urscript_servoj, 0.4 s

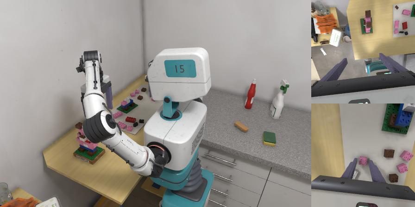R joints 101 75 -98 76 -88 93 -81, 447 -552 42, 0 0 -100, 99 -15 0, 47. L joints 161 30 -118 87 148 -109 51, 331 173 379, 0 0 -100, 0 -100 0, 128. Torso joints 342. Base. Camera -286 838 1004, 39 -74 -55, -89 -46 0
servoj([1.7658, 1.3080, -1.7129, 1.3218, -1.5350, 1.6306, -1.4053]) # right
rq_move(161) # right
servoj([2.8163, 0.5307, -2.0510, 1.5143, 2.5793, -1.8985, 0.8914]) # left
rq_move(0) # left
set_torso([0.342])
set_base([0.000, 0.000, 0.0000])

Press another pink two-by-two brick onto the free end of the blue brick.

servoj([1.7335, 1.3131, -1.7205, 1.3310, -1.5340, 1.5916, -1.4018]) # right
rq_move(240) # right
